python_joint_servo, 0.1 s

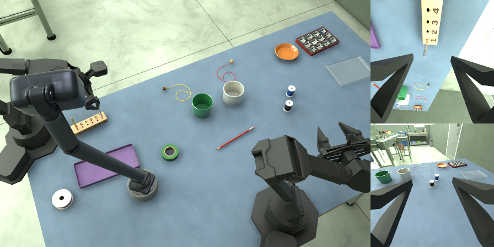R joints -69 -29 151 74 90 53, 289 -520 1030, 84 49 -23, 51 -86 5, 66. L joints 55 -26 138 -3 54 17, 211 271 932, 18 -17 -97, 63 77 -2, 62. Camera -369 -300 1921, 51 19 -84, 33 -94 -2
right.servo_j([-1.204, -0.500, 2.644, 1.289, 1.579, 0.929])
right.gripper.move(0.066)
left.servo_j([0.958, -0.449, 2.412, -0.056, 0.936, 0.299])
left.gripper.move(0.062)

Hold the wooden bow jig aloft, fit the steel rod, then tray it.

left.servo_j([0.963, -0.434, 2.438, -0.064, 0.892, 0.309])
